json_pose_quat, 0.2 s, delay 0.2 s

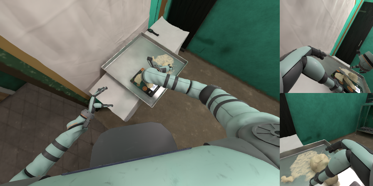R 551 -249 653, 71 -17 -68, -18 -98 6, 81, tips 12 -9 104, 18 84 106, 4 87 106. L 376 104 691, 23 -96 -18, -96 -19 -20, 81, tips 13 10 103, 18 -89 104, 3 -89 105. Camera 198 -12 1212, 32 -10 -94, -16 -99 5
{"right": {"position": [0.551, -0.249, 0.653], "rotation": [0.063, 0.914, -0.073, 0.395], "gripper": 0.081, "thumb": [0.012, -0.009, 0.104], "index": [0.018, 0.084, 0.106], "middle": [0.004, 0.087, 0.106]}, "left": {"position": [0.376, 0.104, 0.691], "rotation": [0.342, 0.551, -0.536, 0.540], "gripper": 0.081, "thumb": [0.013, 0.010, 0.103], "index": [0.018, -0.089, 0.104], "middle": [0.003, -0.089, 0.105]}}

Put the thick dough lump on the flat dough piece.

{"right": {"position": [0.567, -0.290, 0.629], "rotation": [0.089, 0.902, -0.177, 0.383], "thumb": [0.013, -0.009, 0.104], "index": [0.018, 0.087, 0.105], "middle": [0.004, 0.088, 0.106]}}
